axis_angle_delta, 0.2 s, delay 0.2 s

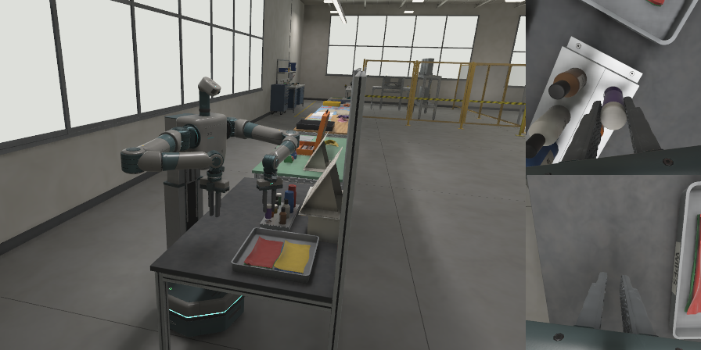R 438 -426 158, 0 0 -100, 100 9 0, 20. L 552 -108 96, 0 0 -100, -63 -77 0, 33. Base. Camera 1399 -1708 832, -46 84 -29, 87 49 3

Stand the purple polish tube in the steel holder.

right position: 0.0 0.0 0.0
left position: 0.0 0.0 -1.0; rotation: -0.49 -0.83 -0.28 0.2; gripper: 2.7
base: 0.0 0.0 0.0
